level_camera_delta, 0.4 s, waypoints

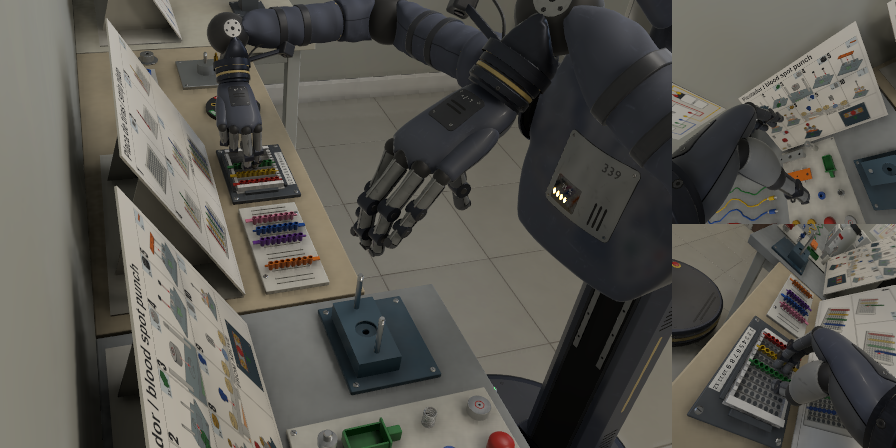R -103 708 1083, 1 100 -2, 29 -2 -96, 14, tips 15 32 125, 24 60 126, 7 60 126, -10 43 56, -22 42 51. L 109 407 545, 0 100 0, 87 0 49, 96, tips 15 12 123, 21 -106 124, 4 -106 125, -13 -107 122, -28 -104 102. Camera 742, 5 61 79, 100 -8 0

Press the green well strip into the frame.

R504491516508498502501t500501500i500500500m500501500r500497508l501498506 L500500500500500500500
